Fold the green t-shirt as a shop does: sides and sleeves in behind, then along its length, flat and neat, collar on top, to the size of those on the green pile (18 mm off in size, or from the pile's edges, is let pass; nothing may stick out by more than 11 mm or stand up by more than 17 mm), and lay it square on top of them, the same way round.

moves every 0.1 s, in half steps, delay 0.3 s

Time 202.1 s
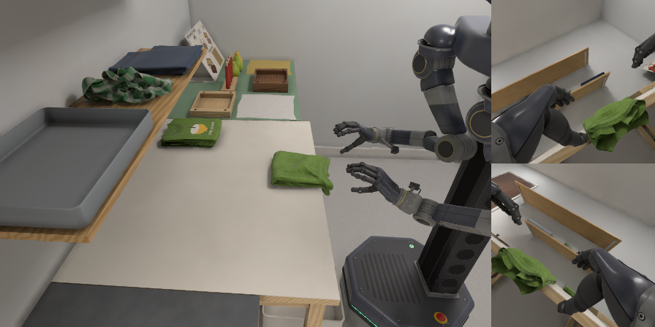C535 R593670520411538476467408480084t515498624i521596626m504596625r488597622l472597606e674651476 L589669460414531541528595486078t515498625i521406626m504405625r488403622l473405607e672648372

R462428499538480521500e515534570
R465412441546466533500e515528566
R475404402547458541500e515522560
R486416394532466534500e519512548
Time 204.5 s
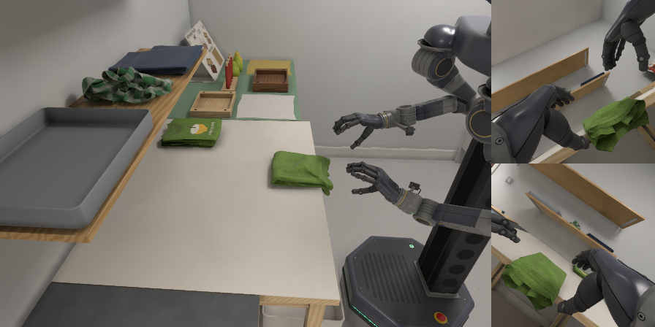C535 R593657504431571488430430491084t515497624i521596626m504596625r488597622l472597606e719640542 L589669460414531541528595486083t515502625i521404626m504404625r488403622l473405607e672648372

R516510516502508492500e496488530
R512506512502506494500e496490524
R510504508502504496500e496492518
hold
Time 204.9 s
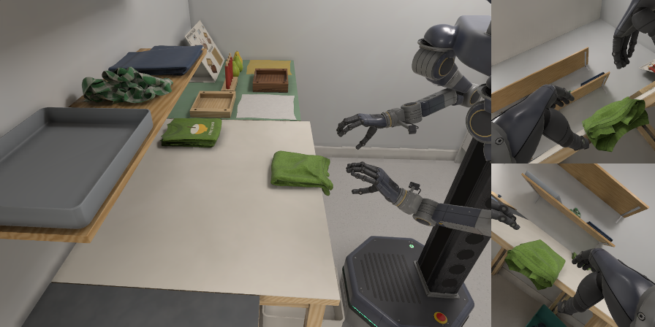C535 R598661508438578494422438495084t515497624i521596626m504596625r488597622l472597606e718636552 L589669460414531541528595486083t515502625i521404626m504404625r488403622l473405607e672648372

hold
R500500500
hold
hold
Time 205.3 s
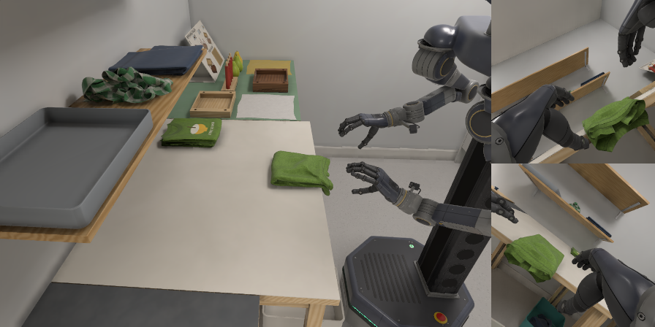C535 R600662511440580497420440497084t515497624i521596626m504596625r488597622l472597606e718634556 L589669460414531541528595486083t515502625i521404626m504404625r488403622l473405607e672648372

R500502500500500502500 L500500500502500502500
R500504500500498508500 L500502500502502504500
R500510502498496512500 L500506498502502506500
R498514502498494516500i500499500 L502508498504502506500
R498518500498494520500 L500510498504502508500
